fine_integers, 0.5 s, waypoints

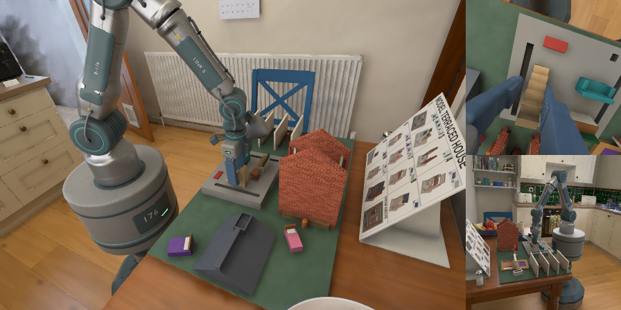R 389 218 823, -1 0 -100, -16 99 0, 37. Base. Camera 774 -278 1341, -52 63 -57, 81 58 -9
38871,21795,82284,2568,-31258,23,3693,0,0,0

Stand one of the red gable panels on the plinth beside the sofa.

38862,21937,83474,2562,-31278,0,3623,3,1,0
